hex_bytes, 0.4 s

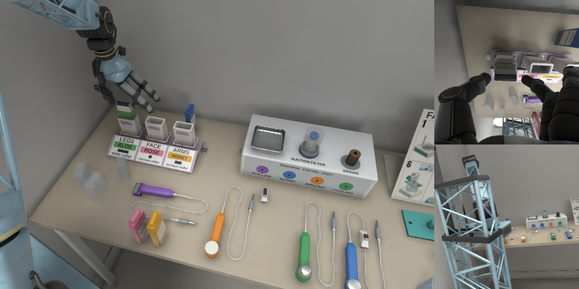R -329 643 763, 3 100 0, 97 -3 -25, 64, tips 0 -46 176, 30 116 165, 0 42 178, -30 116 164. Camera 831, 0 75 66, 100 1 0

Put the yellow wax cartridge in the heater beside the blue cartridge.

53FA0E55A7FB7F85538B480080E7FD80083C7C88008008008008357E1
